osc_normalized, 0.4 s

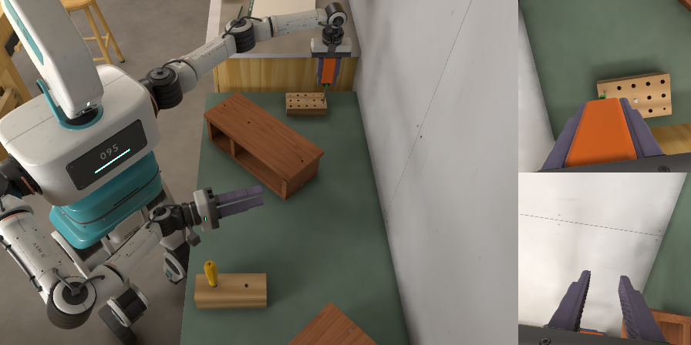R 400 241 217, 48 88 0, 0 0 -100, 40. L 206 799 157, 0 0 -100, -73 -69 0, 42. Base. Camera 877 -251 1180, -43 45 -78, 73 68 -1

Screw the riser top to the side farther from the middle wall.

[0.000, 0.000, 0.000, 0.000, 0.000, 0.000, 0.38, 0.000, -0.001, 0.080, 0.000, 0.000, 0.000, 0.50, 0.000, 0.000, 0.000]
